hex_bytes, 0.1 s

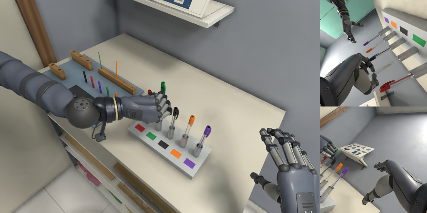R 257 372 215, -7 43 90, -3 -90 43, 96, tips 15 -12 123, 21 106 124, 4 106 125, -13 107 122, -28 104 102. L 41 384 398, 55 10 83, -83 0 55, 0, tips 18 -35 106, 19 -54 108, 6 -44 65, -10 -42 57, -22 -42 52. Base. Camera 553, 6 72 69, 100 -8 0

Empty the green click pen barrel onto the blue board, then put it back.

80080080080080080000080080080080080080080080080080080080080080080071E8087EB80F80E7FCFFF800800800800800800800800800800800800800800800800800800
